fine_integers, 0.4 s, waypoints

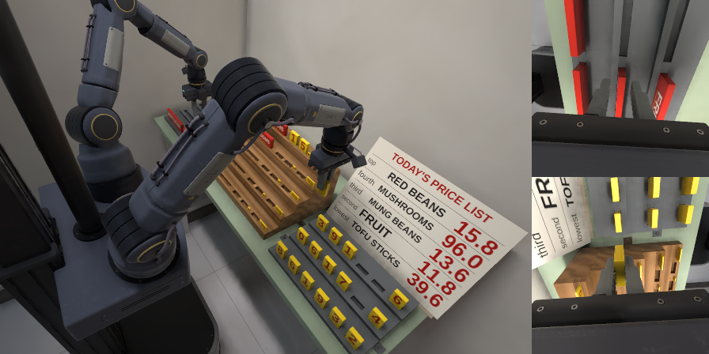R 536 -235 168, 0 0 -100, -100 -2 0, 11. L 452 397 80, 0 -1 -100, 100 1 0, 27. Base. Camera 26 -630 737, 45 59 -67, 83 -55 8
53612,-23507,16835,22375,-22022,45,1123,45210,39722,8009,22069,22257,-73,2739,0,0,0

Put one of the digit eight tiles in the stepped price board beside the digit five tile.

57155,-14403,17919,22406,-22034,38,23,40544,47378,6054,22075,22291,-55,2739,7,-7,0
